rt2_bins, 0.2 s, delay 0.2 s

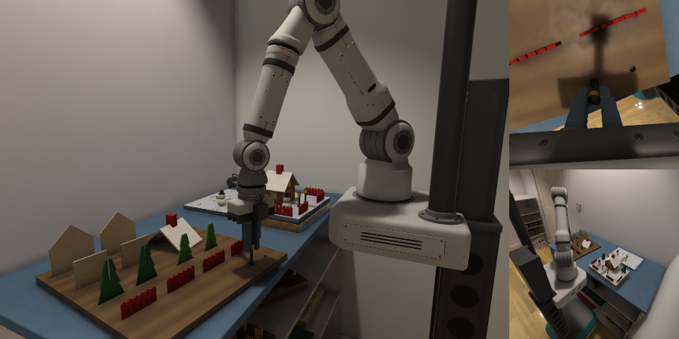R 325 307 68, 0 0 -100, -39 -92 0, 14. Base. Camera -17 958 387, 45 -88 -17, -89 -45 0

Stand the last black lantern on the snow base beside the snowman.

0 142 108 148 128 128 126 255 128 128 128
